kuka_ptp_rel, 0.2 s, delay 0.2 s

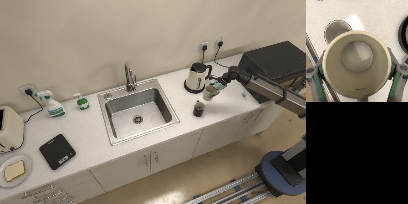R joints 48 106 160 212 10 -78 161, 680 -650 192, 44 -24 -87, -49 -87 0, 77. Torso joints 574. Base. Camera 1450 -12 1246, -28 -55 -79, -89 45 0

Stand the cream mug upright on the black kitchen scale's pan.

GRIP(67.3)
SET_base({forward 9.2, left -1.3, turn_left 0.00})
